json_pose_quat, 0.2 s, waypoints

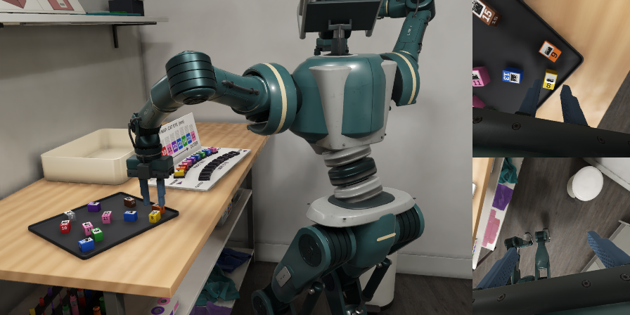R 416 -296 1136, 0 0 -100, 0 -100 0, 110. L 154 496 880, 1 -1 -100, -65 -76 0, 31. Base. Camera -886 775 1314, 85 -43 -29, -46 -89 -4
{"right": {"position": [0.416, -0.296, 1.136], "rotation": [0.000, -1.000, 0.000, 0.000], "gripper": 0.110}, "left": {"position": [0.154, 0.496, 0.880], "rotation": [0.003, 0.938, -0.346, 0.006], "gripper": 0.031}, "base": [0.000, 0.000, 0.000]}

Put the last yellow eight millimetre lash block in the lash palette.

{"left": {"position": [0.153, 0.497, 0.880], "rotation": [0.003, 0.937, -0.349, 0.002]}}
